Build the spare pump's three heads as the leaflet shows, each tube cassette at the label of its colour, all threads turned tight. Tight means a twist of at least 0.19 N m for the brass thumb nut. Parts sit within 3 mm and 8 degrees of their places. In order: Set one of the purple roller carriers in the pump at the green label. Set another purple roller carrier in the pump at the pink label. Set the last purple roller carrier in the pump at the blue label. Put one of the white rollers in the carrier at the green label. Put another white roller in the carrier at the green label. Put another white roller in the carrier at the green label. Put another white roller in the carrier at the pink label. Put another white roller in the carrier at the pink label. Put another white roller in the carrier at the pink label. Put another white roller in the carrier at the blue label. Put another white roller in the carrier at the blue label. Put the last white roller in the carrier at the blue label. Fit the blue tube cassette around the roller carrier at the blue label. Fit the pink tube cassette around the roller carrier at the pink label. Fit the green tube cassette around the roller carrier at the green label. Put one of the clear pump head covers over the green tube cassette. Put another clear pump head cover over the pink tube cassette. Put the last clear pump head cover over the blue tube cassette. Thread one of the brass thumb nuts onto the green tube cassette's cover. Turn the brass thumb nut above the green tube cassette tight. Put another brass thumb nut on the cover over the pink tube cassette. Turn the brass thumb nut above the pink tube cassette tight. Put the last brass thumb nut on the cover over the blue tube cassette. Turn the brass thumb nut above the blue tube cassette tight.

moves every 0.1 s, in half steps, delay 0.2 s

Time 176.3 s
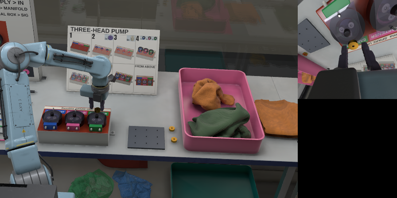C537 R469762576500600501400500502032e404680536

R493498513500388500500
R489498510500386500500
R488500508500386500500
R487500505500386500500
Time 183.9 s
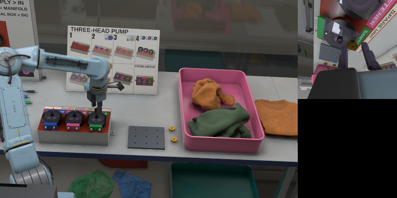C537 R467761573501600501428500570032e394690543

R505500513500384500500
R500498513500386500500
R498500514500386500500
R496500513500386500500
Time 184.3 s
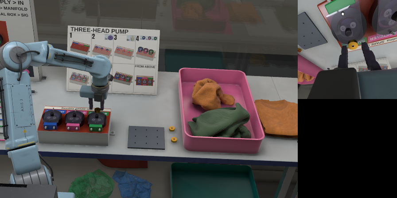C537 R469761576501600501400501490032e405679535

R493500513500388500500
R490498512500388500500
R488498508500388500500
R487500505498390501500
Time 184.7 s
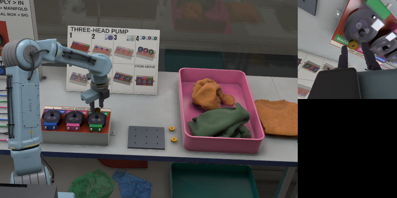C537 R467761579501600501444501417032e414673529

R487502500498390501500
R486500498500386500500
R487500496500386500500
R487500493500388500500e519488479
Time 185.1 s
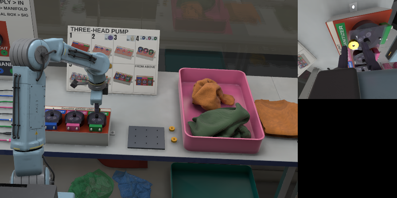C537 R464761580500600501526501403032e422669523

R488500490500386500500
R491500487500388500500
R495500487500388500500
R498500487500388500500
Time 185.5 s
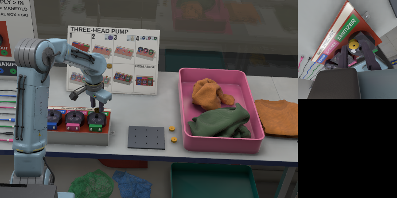C537 R462761577500600501590500456032e427666519

R500500487500394500500
R502500486500394500500
R505498488500394500500
R508500489500396500500
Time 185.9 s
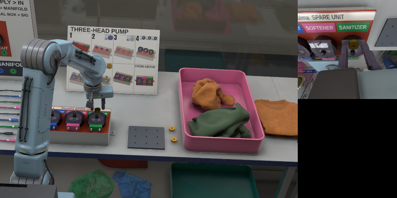C537 R462761575500600501592499538032e432664514

R511502490500398500500
R510500493500398500500
R512498496500396500500
R513500498500398500500
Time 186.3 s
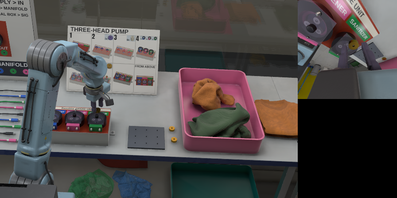C537 R464761573501600501537499593032e438663511

R513500500500396500500
R515504503500396500500
R513514507500396500500e524508508
R508518507498410501500
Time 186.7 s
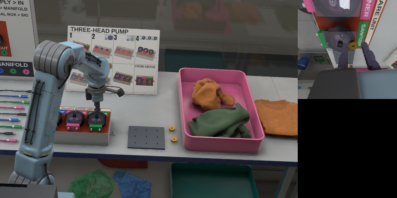C537 R467762573501600501461500592032e443664510

R503510505498450501500
R499502503501486502468
hold
hold
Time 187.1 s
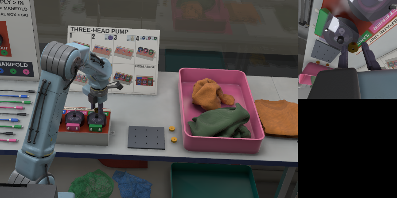C537 R468764574500600501426500567032e446665511

hold
hold
hold
R498500501500516500500
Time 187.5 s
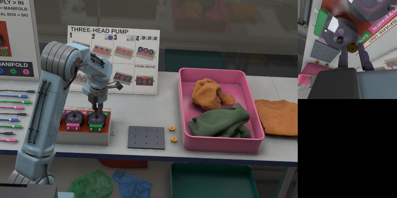C537 R467764574500600501426500568023e446665511

R495500498500558500500
R492500497500592500500
R490500498500602500500
R488500499500602500500
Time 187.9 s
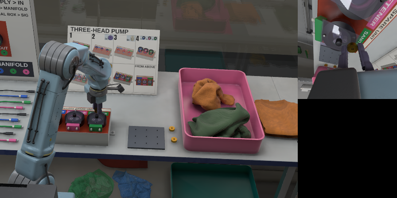C537 R467764573500600501458500591023e444665512

R488500499500604500500
R487500502500602500500
R488500504500604500500
R489500505500604500500
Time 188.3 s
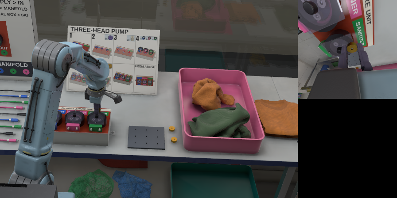C537 R464764573500600501535499594022e438664513

R490500507500606500500
R493500508500606500500
R494500510500608500500
R497500511498610501500
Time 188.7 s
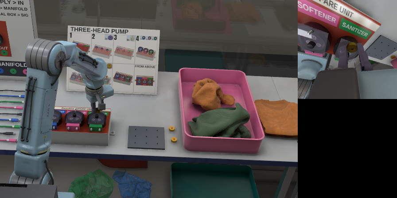C537 R463764575500600501591499540022e433665516

R498500510498608501500
R501500511500614500500
R503500510500616500500
R505500509500614500500
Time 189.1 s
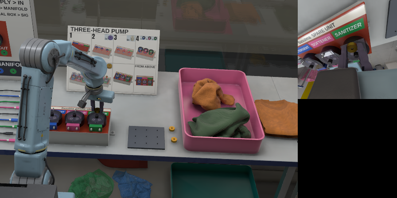C537 R463764577500600501591500458022e428666520

R506500508500614500500
R507500505500616500500
R508500503500614500500e464518525
R509500500500616500500
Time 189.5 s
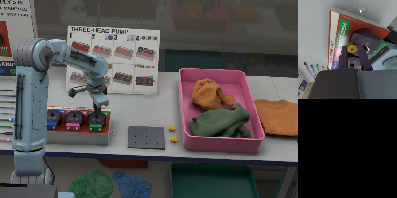C537 R465764579501600501527501404022e422669524

R508500498500614500500
R509500495500614500500
R508500494500616500500
R505500493500616500500
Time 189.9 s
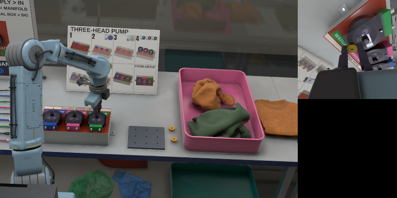C537 R467764578501600500444501417022e414674530

R504500491500614500500
R502500490502616499500
R499500489502614499500e449544533
R496500488500616500500e447550536
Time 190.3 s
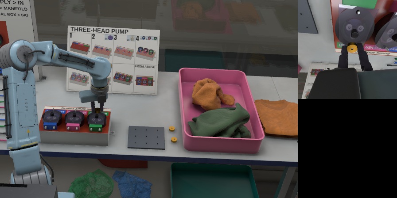C537 R468764576500600500400500491022e405680536

R495500491500602500500
R495500494500576500500
R495500496500548500500
R497500499500522500500
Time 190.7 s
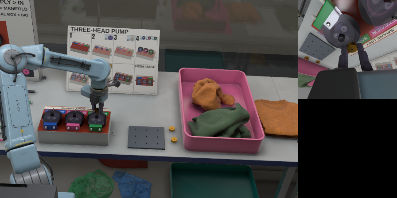C537 R467764574500600500420500561022e395690543

R497500499500508500500
hold
hold
R498500501500502500510
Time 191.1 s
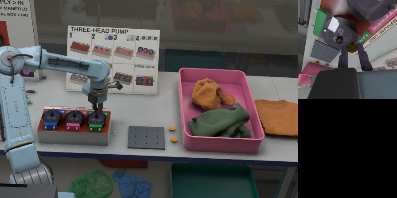C537 R467764574501600501427500568022e394691544

R498500501500500500508
hold
hold
R498500501
